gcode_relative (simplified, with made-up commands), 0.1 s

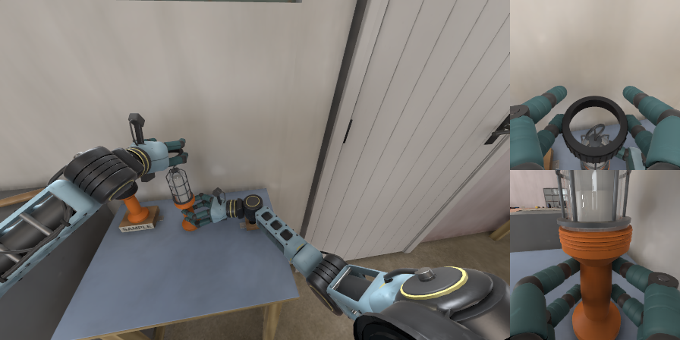R 616 -51 74, 49 87 -8, 87 -49 0, 26, tips 18 -20 130, 19 22 131, -19 22 131, -19 -20 131. L 623 -48 316, 82 -46 -35, -49 -87 0, 60, tips 19 38 131, 19 -38 131, -19 -41 131, -19 42 131. Base. Camera 130 -42 581, 69 -38 -61, -48 -88 0

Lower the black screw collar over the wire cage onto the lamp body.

T1 G91 G1 X0.0 Y0.0 Z0.0 A0.0 B0.0 C0.0 S11.3
T2 G91 G1 X-0.4 Y-0.4 Z-11.7 A0.0 B0.0 C0.0 S60.9
